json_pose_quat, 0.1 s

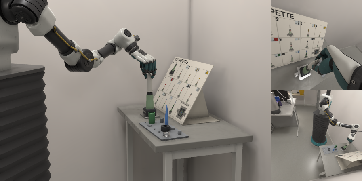R 604 -375 202, 17 -5 -98, -5 -100 4, 6, tips 15 32 125, 15 61 125, 6 45 62, -10 43 56, -22 41 51. Base. Camera -945 -1038 468, 89 42 -20, 43 -90 -1
{"arm": {"position": [0.604, -0.375, 0.202], "rotation": [0.022, 0.996, -0.023, 0.085], "gripper": 0.006, "thumb": [0.015, 0.032, 0.125], "index": [0.015, 0.061, 0.125], "middle": [0.006, 0.045, 0.062], "ring": [-0.010, 0.043, 0.056], "little": [-0.022, 0.041, 0.051]}, "base": [0.000, 0.000, 0.000]}

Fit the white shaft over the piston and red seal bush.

{"arm": {"position": [0.604, -0.375, 0.199], "rotation": [0.022, 0.996, -0.022, 0.083], "gripper": 0.000, "thumb": [0.016, 0.041, 0.123], "index": [0.016, 0.053, 0.123], "ring": [-0.010, 0.042, 0.056], "little": [-0.021, 0.041, 0.051]}}
